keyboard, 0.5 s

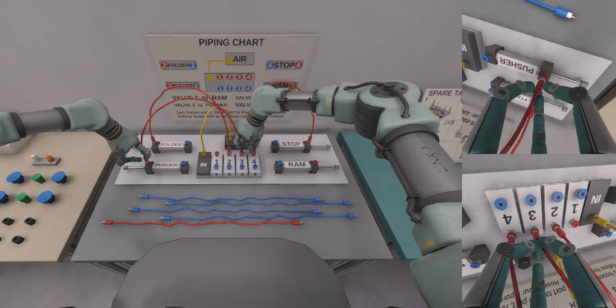R 46 560 509, -22 97 14, -79 -26 55, 0, tips 0 -5 143, 7 2 148, -7 2 148. L -328 562 459, 19 96 18, -68 27 -68, 17, tips 0 16 147, 15 -8 146, -15 -8 147. Base. Head 0 50. Camera 672, 0 77 64, 100 0 0

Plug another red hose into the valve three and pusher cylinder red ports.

R> z26 thumb 0 3 -3 index -4 -3 -6 middle 4 -3 -6 L> d5 r2 w5 x17 thumb 0 -8 0 index -6 4 1 middle 8 5 1
